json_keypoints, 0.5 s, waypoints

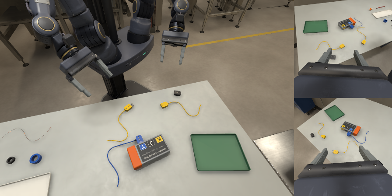R 338 -385 207, 71 10 -70, 13 -99 -1, 103. L 458 -84 182, 34 -69 -64, -90 -44 1, 72. Camera 705 -552 575, -40 47 -79, 78 63 -2
{"right": {"points": [253.1, -397.3, 291.1, 329.7, -324.3, 207.5, 346.0, -446.2, 206.4]}, "left": {"points": [417.5, -1.0, 258.6, 416.7, -104.5, 182.5, 499.3, -64.0, 182.0]}}

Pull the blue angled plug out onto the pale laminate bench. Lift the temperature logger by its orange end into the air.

{"right": {"points": [343.3, -462.2, 244.9, 390.8, -369.6, 160.2, 445.9, -476.1, 159.5]}, "left": {"points": [425.0, -128.8, 222.4, 450.5, -223.9, 142.7, 512.7, -172.0, 141.9]}}
